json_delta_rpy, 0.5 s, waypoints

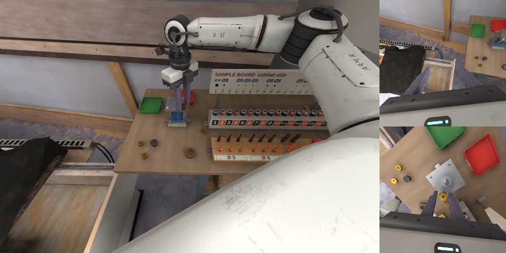R 523 -193 135, 0 0 -100, 34 -94 0, 35. L 450 310 325, 49 -9 -87, -17 -99 1, 85. Base. Head -26 50. Camera 139 -34 489, 57 -29 -77, -45 -90 0

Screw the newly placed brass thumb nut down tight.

{"right": {"rotation": {"roll": 0.4, "pitch": 0.1, "yaw": 62.6}}, "left": {"position": {"x": -0.2, "y": 0.8, "z": -0.7}, "rotation": {"roll": 0.2, "pitch": -0.3, "yaw": 0.0}}, "base": {"forward": -0.3, "left": 0.0, "turn_left": 0.0}}
